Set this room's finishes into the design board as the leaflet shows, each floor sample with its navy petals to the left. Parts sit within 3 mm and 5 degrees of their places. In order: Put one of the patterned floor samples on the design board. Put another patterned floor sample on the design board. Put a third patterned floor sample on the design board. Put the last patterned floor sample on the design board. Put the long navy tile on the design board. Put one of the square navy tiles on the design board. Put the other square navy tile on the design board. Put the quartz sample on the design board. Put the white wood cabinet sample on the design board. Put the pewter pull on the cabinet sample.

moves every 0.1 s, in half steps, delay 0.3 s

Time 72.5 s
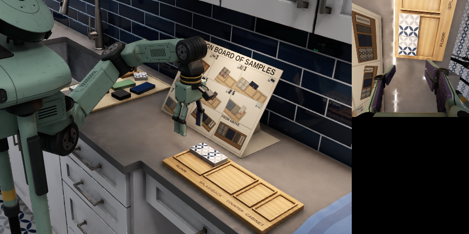C527 R514668563502600499429501429070e452638622

R434502611500474500500e374500515
R440500611500474500500e380496504
R444500610500476500500e400506499
R449500613500476498500e401496489
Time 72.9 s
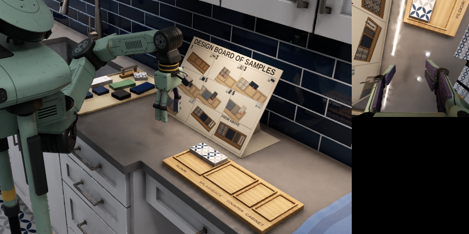C527 R498668585503600498443500418070e426639631

R453500615500476498500e415496486
R456500616500474500500e436506489
R462502619500474500500
R465500622500474498500e464508494
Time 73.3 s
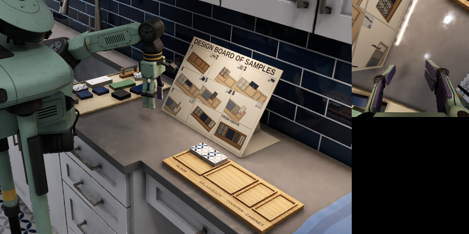C527 R486668609505600498460500408070e402639631

R469500621502476498500e470484484
R472500625502474498500e483482487
R477500622502474498500
R482500623502476498500
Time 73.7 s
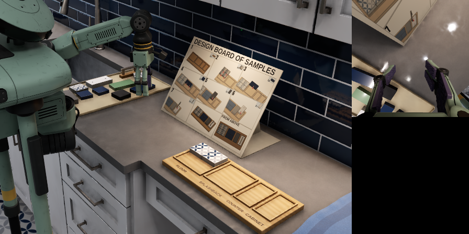C527 R477668634506600497478499403070e390641629

R484500624504476499500
R487500628504474499500
R492502623503474497500
R493504620503476497500
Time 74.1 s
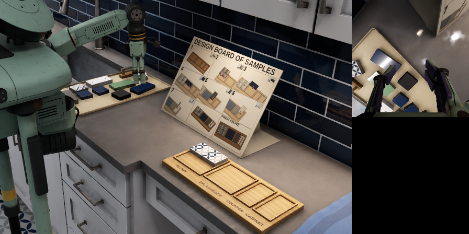C527 R472668661508600498496499400070e389640628

R496508615504478499500
R500512604504480499500
R502514585504486499500
R504516565502492500500
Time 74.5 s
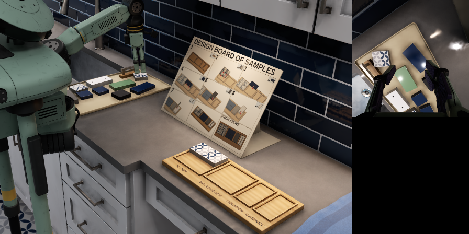C527 R468668688510600500515499401070e400640631

R505520544
R505522523
R504514509
hold
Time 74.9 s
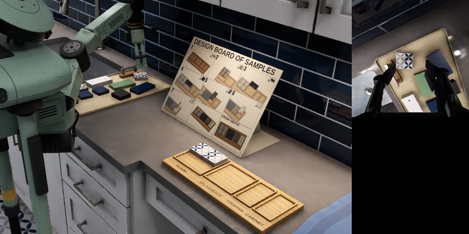C527 R468670706510599501526499403070e418641633

hold
hold
hold
R507510505501506504490
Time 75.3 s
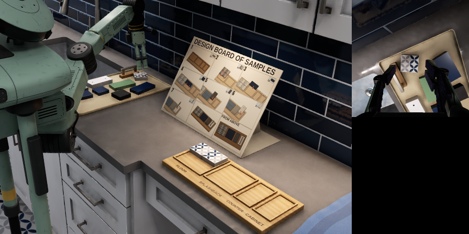C527 R468674709510599502526499403070e421643633

R512520508499510506500
R511534504499508504500
R504540501
R500536502
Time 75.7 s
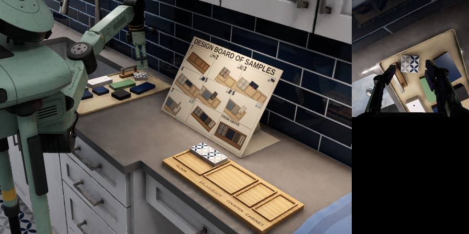C527 R468674710509600502524500403070e423643633

R502528500500500500500
R504522499
R500516500
hold
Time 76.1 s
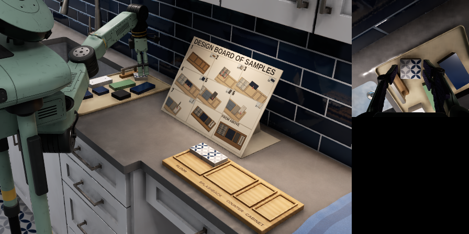C527 R470682711507600502521500402060e423647634

hold
hold
R500500500500500500488
hold
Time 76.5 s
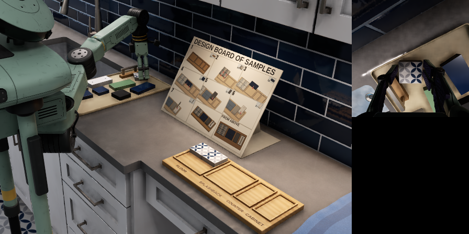C527 R470685710507600502521500402060e421648635

hold
hold
hold
hold
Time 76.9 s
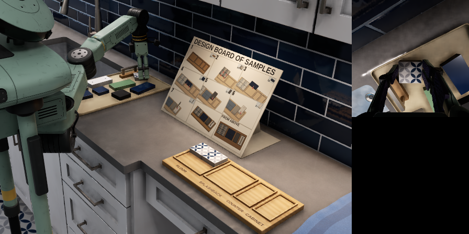C527 R470685710507600502521500402055e421648635

R500500500500500500490
hold
hold
hold
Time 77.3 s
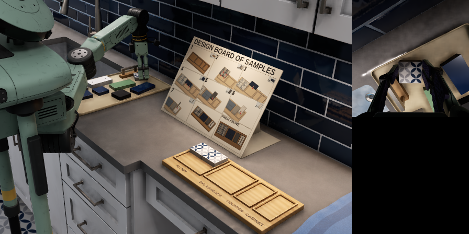C527 R470685710507600502521500402055e421648635

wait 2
R500482500
R502462498
R502438489
R501428477
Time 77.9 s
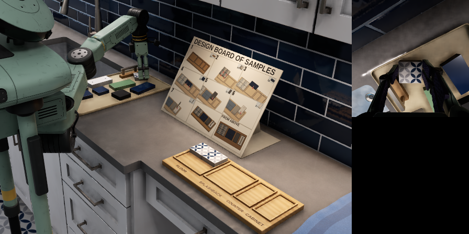C527 R470685710507600502521500402055e421648635

R504440452500506500500
R504466432500512500500
R503482420498516500500
R507486400498530500500
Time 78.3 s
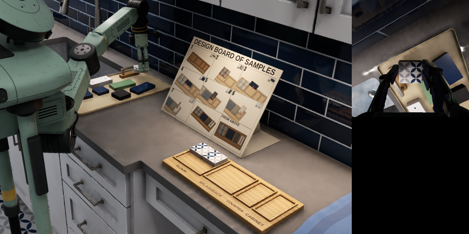C527 R471674708507600502521500402055e424642633

R511490381498546500500
R513496370498556500500
R514500368496562501500
R517500369496564501500
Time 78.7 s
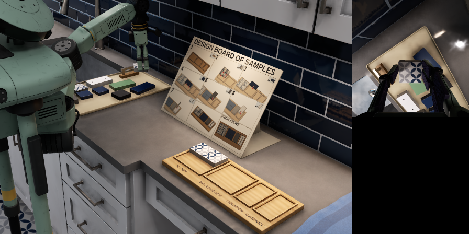C527 R472668691507600502507501400055e406639632

R519500371496564501500
R521500371496564501500
R524500368496566501500e496486493
R525500372496564501500e505480493
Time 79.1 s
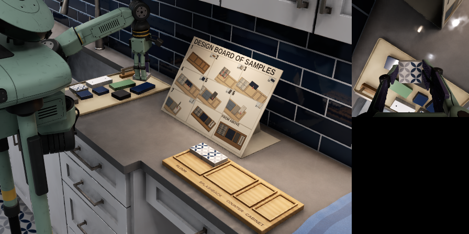C527 R475667663507600499463502407055e394640630

R527500371498564500500
R531502370498566500500
R534502372498564500500
R536500375498564500500
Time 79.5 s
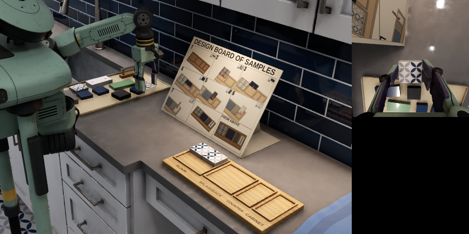C527 R480667632504600495421501438055e394638629

R538500373496566501500
R540500373496564501500
R543500376498562500500
R545500380498564498500e604488488
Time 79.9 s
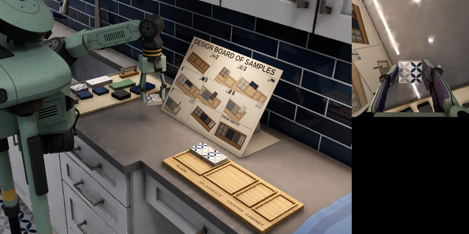C527 R487667608502600494403500475055e404638631

R549500379498564498500
R551502378498564498500
R554504380500564500500
R552510390500558500500
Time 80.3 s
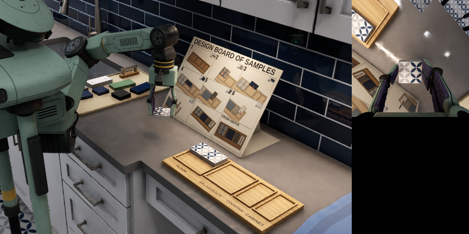C527 R496668582498600494403499523055e425637630

R550518401498550498500
R540526422498536498500
R530532442498522498500
R519532465500510498500
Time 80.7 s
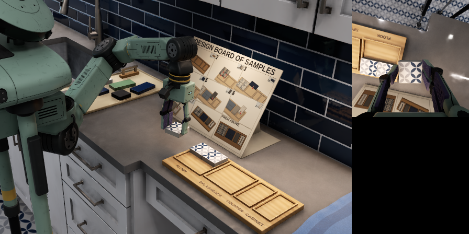C527 R507669556494600495423499564055e451635622

R511528485
R503516497
hold
R500500500
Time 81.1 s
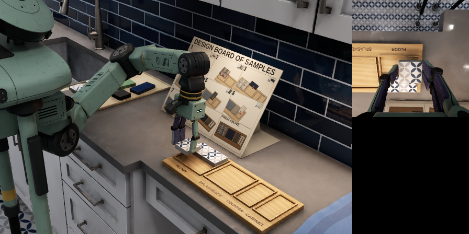C527 R513675543494600496437499577055e464638615

hold
hold
hold
hold
R500502498
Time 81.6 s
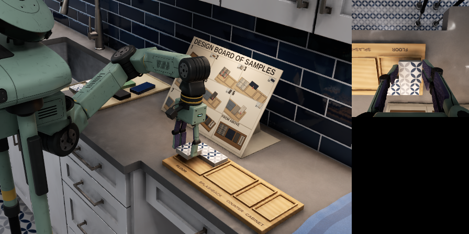C527 R514677543494600496437500577055e465639615

R500504498
R500508498
R500510500
R500512500
R500510500
R500510500
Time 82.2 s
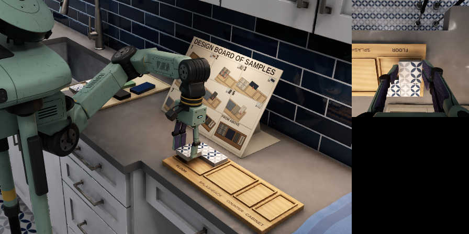C527 R514678542494600496437500577055e465639615

R500510500
R500510500
R500508500
hold
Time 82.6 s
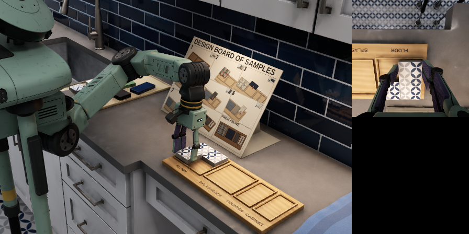C527 R514681542494600496437500577055e465640616

hold
R500502500500500500510
R500502500500500500509
hold
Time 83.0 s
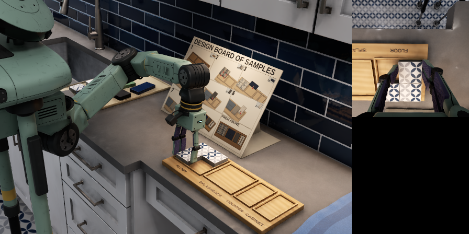C527 R514682542495600495437500577055e465641616

hold
hold
hold
R500486500
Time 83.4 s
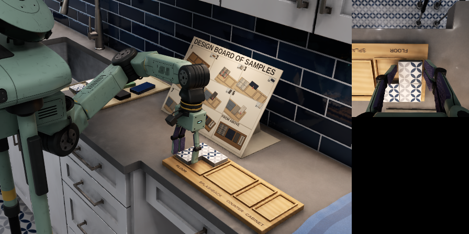C527 R514682542494600495437500577064e465641616

R498472502
R490458510
R481450525500498500506e471476508
R463452547500486500500e444478526
R445464567500470500500e419484540
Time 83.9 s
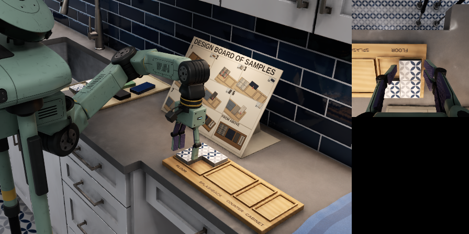C527 R513678543495600495437500577064e465640616

R435478578500448500500
R434488582500428500500
R432494584500412502500
R430498585500406502500
